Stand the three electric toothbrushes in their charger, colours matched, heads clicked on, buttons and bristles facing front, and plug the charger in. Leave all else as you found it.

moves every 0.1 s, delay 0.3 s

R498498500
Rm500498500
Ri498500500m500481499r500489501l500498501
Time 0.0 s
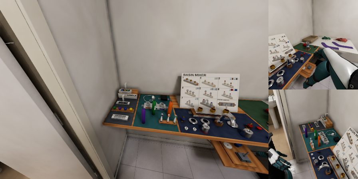C530 R612583285519572567597476498096t515488623i521606624m504606625r487607622l472604602e608601196 E531526

Ri496500500m500456485r500458494l502476507
Ri495500500m502444462r502436467l506446496
Rm502457456r503448447l507438468
Ri498500500m502481468r502477454l504461454
Rr501496475l502488462
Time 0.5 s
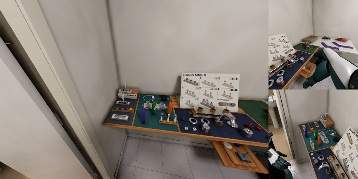C530 R612583285519572567597476498087t515488623i518605624m504574618r487579621l473591608e608601196 E531526

Rm500499494r500500493l500501483
Rm500500495r500500498
R498495500r500500498
R498489500l501500499e500490496
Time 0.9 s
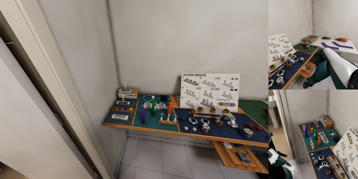C530 R612583285519572567597476498071t515488623i516605624m506544579r490540569l478539563e608601196 E531526

R498481500e497483495
R498473500501500499500e496478496
R498471500e498478499
R498475500e498480499
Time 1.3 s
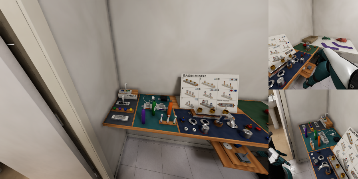C530 R612582286519572567597476498072t515488623i516605624m506544574r490540566l479539560e609602198 E531526

R498479500e497481497
R499482501e497482496
R499482501e497482497
R498482500e497482497
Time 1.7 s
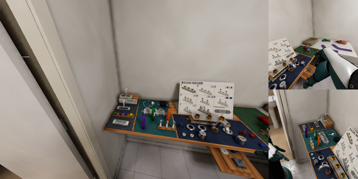C529 R614581289520571567597476498072t515488623i516605624m506544574r490540566l479539560e609603202 E531526

R498482500499500500500e497482496
R499484501e496482494
R499490501e496486492
hold
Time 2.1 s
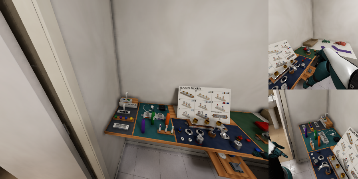C528 R616582291520572567597476498072t515488623i516605624m506544574r490540566l479539560e609605204 E531526

R498500501
hold
hold
hold
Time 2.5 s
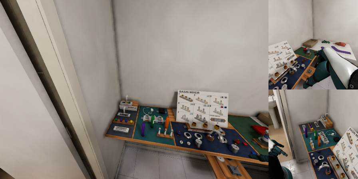C527 R617586293519572567597476498072t515488623i516605624m506544574r490540566l479539560e608606204 E531526

B500500502
B500500509
B501500519
B501500529
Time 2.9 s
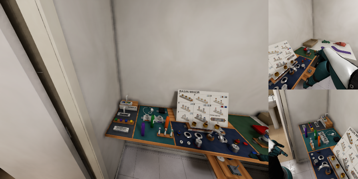C527 R616585293519572567597476498072t515488623i516605624m506544574r490540566l479539560e608607204 E531526

B502501538
B502501546
B502501555
B502501561
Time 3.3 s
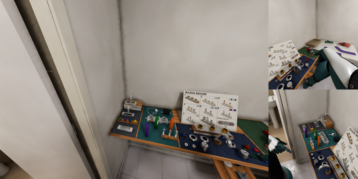C527 R616585293519572567597476498072t515488623i516605624m506544574r490540566l479539560e608607203 E531526

B503501568
B503500573
B503501575
B503501578
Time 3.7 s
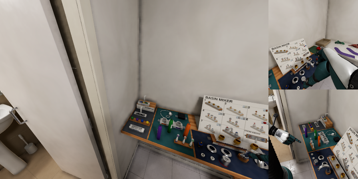C527 R616585293519572567597476498072t515488623i516605624m506544574r490540566l479539560e607607201 E531526

B503501581
B503501580
B503501578
B503501577
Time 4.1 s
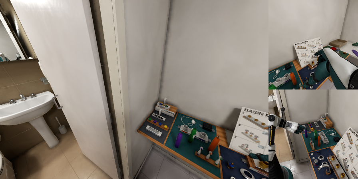C527 R616585293519572567597476498072t515488623i516605624m506544574r490540566l479539560e607607201 E531526

B503501573
B503501568
B503501562
B502501554
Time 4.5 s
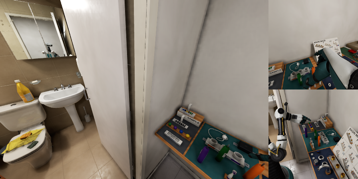C527 R616585293519572567597476498072t515488623i516605624m506544574r490540566l479539560e607607201 E531526

B502500547
B501500538
B501500529
B501500519
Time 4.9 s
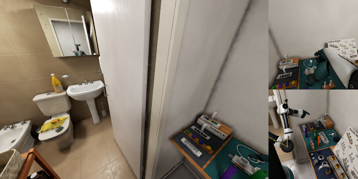C527 R616585293519572567597476498072t515488623i516605624m506544574r490540566l479539560e607607202 E531526

B501500509
hold
hold
hold
